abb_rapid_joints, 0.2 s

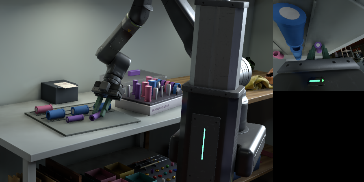R joints -78 53 85 48 59 49, 56 472 28, -64 4 -77, -6 -100 -1, 21. Torso joints 417. Base. Camera -1404 -274 514, 90 37 -23, 39 -92 6
MoveAbsJ [-78.4,53.2,85.3,48.0,58.9,49.4], vmax, fine, tool0;
g_MoveTo 21.3;
Set_torso [417.1];
Set_base [0.0,0.0,0.0];

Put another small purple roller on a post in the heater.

MoveAbsJ [-78.7,50.0,86.8,44.0,57.7,52.5], vmax, fine, tool0;
g_MoveTo 0.0;
Set_base [-0.3,-0.1,0.0];
